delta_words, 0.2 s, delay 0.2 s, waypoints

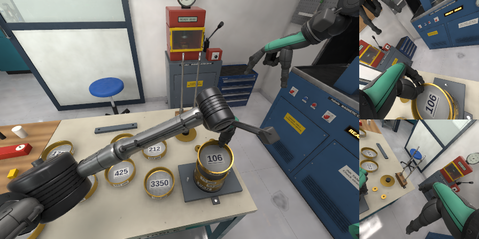R 275 214 440, 1 100 -1, -64 1 77, 96, tips 15 -12 123, 24 105 124, 6 106 125, -10 40 66, -21 39 60. L 142 364 294, 1 100 0, -57 1 -82, 0, tips 15 -39 124, 23 -53 125, 6 -53 125, -10 -43 56, -22 -41 51. Base. Camera 1321, 1 67 74, 100 -2 0

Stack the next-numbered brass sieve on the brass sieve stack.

R up 1 tipaway 0t500500500i500500500m499500500r500500500l500499502 L down 3 tipaway 0 open 1t501484494i498508497m500504498r500500500l501501500 B500500501
